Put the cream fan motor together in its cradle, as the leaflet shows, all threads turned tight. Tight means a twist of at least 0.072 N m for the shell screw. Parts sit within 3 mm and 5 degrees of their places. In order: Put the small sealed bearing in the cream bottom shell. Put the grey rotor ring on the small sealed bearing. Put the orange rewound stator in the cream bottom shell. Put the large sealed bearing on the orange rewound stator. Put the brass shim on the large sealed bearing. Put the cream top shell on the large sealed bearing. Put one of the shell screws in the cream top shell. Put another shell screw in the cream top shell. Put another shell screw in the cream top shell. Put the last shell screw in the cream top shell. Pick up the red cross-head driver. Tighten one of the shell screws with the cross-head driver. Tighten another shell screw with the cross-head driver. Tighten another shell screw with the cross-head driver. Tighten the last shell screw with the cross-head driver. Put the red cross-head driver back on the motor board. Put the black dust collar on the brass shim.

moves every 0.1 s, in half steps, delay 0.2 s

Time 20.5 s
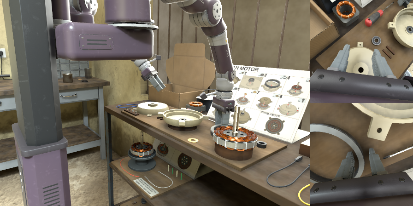C513 R570581480500600500475500597036e539468450 L510553548562576481471499404053e458447530

hold
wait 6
R497498499
hold
hold
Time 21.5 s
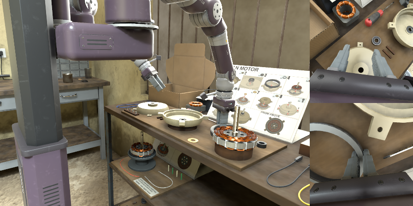C513 R570581480500600500474500597014e539468450 L510553548561577481471499404053e458447530

hold
R499480498515500505500
R500460496529500508500
R501446490537502510500
R504438484541502513500
R506432475548500513500
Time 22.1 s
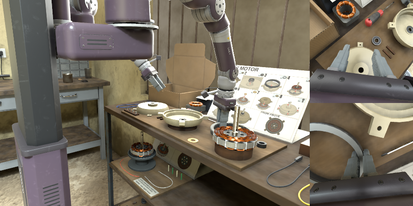C513 R570578480498600510474490596014e542463447 L510553548562576481471499404053e458447530

R506426471549500512500
R497424476544498511500
R484424486533494508500
R456438508516488504500
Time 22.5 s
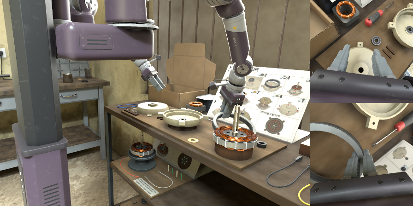C513 R571566476490592537477462589014e546453433 L510553548562576481471499404053e458447530

R427456530503482501500
R414464540498480501500
R413464541498478501500
R414466540497478499500
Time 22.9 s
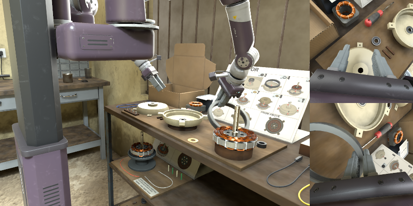C513 R562553477482582554473443578014e543445429 L510553548561577481471499404053e458447530

R414466540499478498500
R414466540500478500500
R414466540500478500500
R416468539500478500500
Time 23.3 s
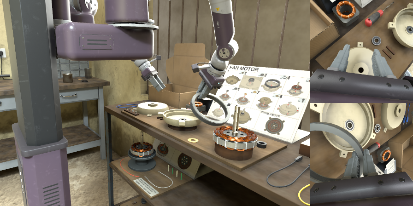C513 R544547486474583550461444573014e534437437 L510553548561577481471499404053e458447530

R421470536501480502500
R435474528501484502500
R456480520500490500500
R477486509499494498500
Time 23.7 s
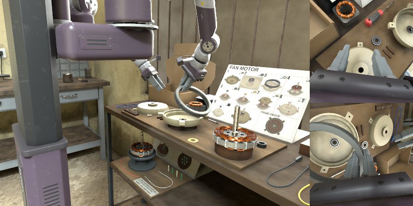C513 R527541495466582546451443566014e525433443 L510553548561577481471499404053e458447530

hold
hold
hold
hold
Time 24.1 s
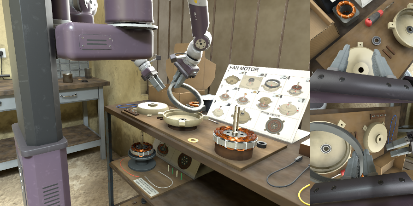C513 R521539498463582545448442563014e522431445 L510553548562576481471499404053e458447530

R500514493
R503532489498500497500
R503534489
R500524493495500496500
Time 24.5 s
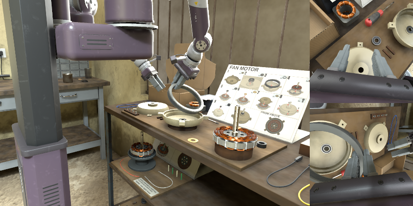C513 R521541497463581545448442563014e522432445 L510553548562576481471499404053e458447530

R496518498491500494500
R492520502488500488500
R489530509481500484500
R487536513473502479500
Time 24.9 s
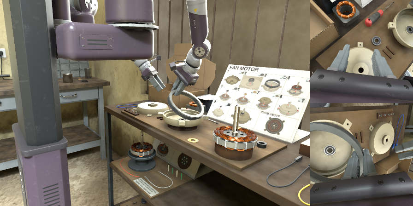C513 R521547497465583542447445564014e523437447 L510553548561577481471499404053e458447530

R486542511471500475500
R487544510471500475500
R491540508475500478500
R493532504480500482500
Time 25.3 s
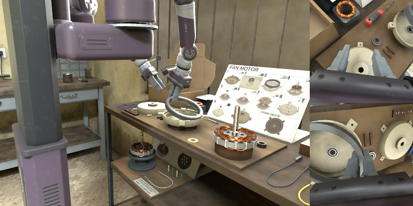C513 R519556500477594527441465572014e517439457 L510553548561577481471499404053e458447530

R496516500488500488500
R499502498
hold
hold
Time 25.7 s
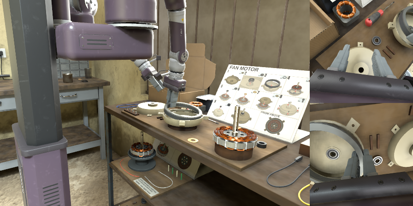C513 R517563502490599513437484576014e512443466 L510553548561577481471499404053e458447530

R500508493494498494500
R503518493490498487500
R501516497491500489500
R501510497493500492500
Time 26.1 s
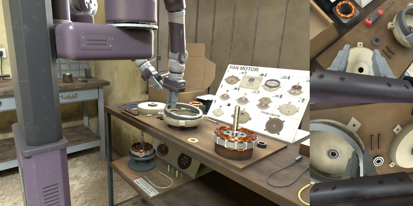C513 R518565501492599510436487576014e512444467 L510553548561577481471499404053e458447530

R500506496495500496500
R500506496497500495500
hold
hold
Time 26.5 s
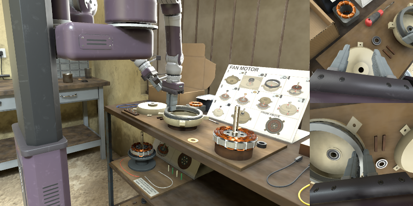C513 R518568501498600505436495577014e509447470 L509553548562576481471499404053e458447530

R501496497500500500500
hold
hold
R501500497503500501512
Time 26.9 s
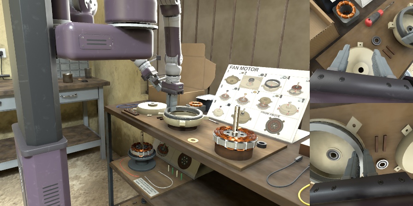C513 R518568501499600504436496577014e509448470 L510553548562576481471499404053e458447530

hold
R500500496500500500500
hold
hold
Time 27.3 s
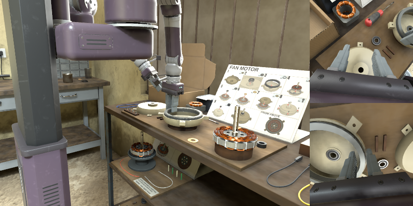C513 R518568501498600505436495577026e509448470 L510553548562576481471499404053e458447530

hold
R498472497
R500446493498504501520
R509444473495520508500
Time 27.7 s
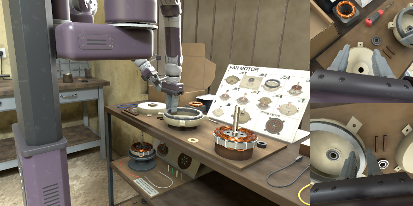C513 R518568501498600504436496577026e509448470 L510553548562576481471499404053e458447530

R518456449493538516500
R524462432493554523500
R529464421493566527500
R533466419496572528500
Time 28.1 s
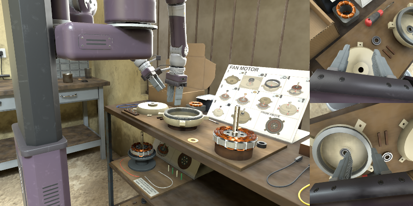C513 R520557494492600502452494588046e512438466 L509553548562576481471499404053e458447530

R533466419498574527500
R533464419501578525500
R534464421503580524500
R536466424506582522500
